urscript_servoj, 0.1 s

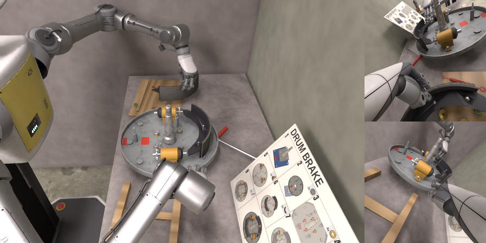R joints 36 48 -28 112 84 -79 -29, 586 -192 79, 0 2 -100, 17 99 1, 39, tips 31 105 101, 29 155 105, 4 166 110, -19 156 105. L joints 48 77 -48 106 97 -63 -26, 603 386 113, -9 15 -98, -49 86 18, 3, tips 17 -40 134, 26 -59 136, 7 -59 135, -11 -47 60. Torso joints 671. Base. Camera 532 -664 804, 4 76 -65, 100 -6 0
servoj([0.6310, 0.8439, -0.4888, 1.9552, 1.4586, -1.3703, -0.5107]) # right
rq_move(159) # right
set_thumb([0.031, 0.105, 0.101]) # right
set_index([0.029, 0.155, 0.105]) # right
set_middle([0.004, 0.166, 0.110]) # right
set_ring([-0.019, 0.156, 0.105]) # right
servoj([0.8418, 1.3499, -0.8439, 1.8448, 1.6936, -1.1076, -0.4451]) # left
rq_move(248) # left
set_thumb([0.017, -0.040, 0.134]) # left
set_index([0.026, -0.059, 0.136]) # left
set_middle([0.007, -0.059, 0.135]) # left
set_ring([-0.011, -0.047, 0.060]) # left
set_torso([0.671])
set_base([0.000, 0.000, 0.0000])

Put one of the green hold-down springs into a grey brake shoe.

servoj([0.6644, 0.8253, -0.5010, 1.8966, 1.4569, -1.3756, -0.5346]) # right
rq_move(161) # right
set_middle([0.004, 0.164, 0.112]) # right
set_ring([-0.019, 0.156, 0.106]) # right
servoj([0.8483, 1.3498, -0.8448, 1.8467, 1.6909, -1.1160, -0.4387]) # left
rq_move(255) # left
set_thumb([0.024, -0.087, 0.105]) # left
set_index([0.019, -0.034, 0.122]) # left
set_middle([0.005, -0.037, 0.121]) # left
set_ring([-0.011, -0.046, 0.060]) # left
set_base([-0.013, 0.000, 0.0005])
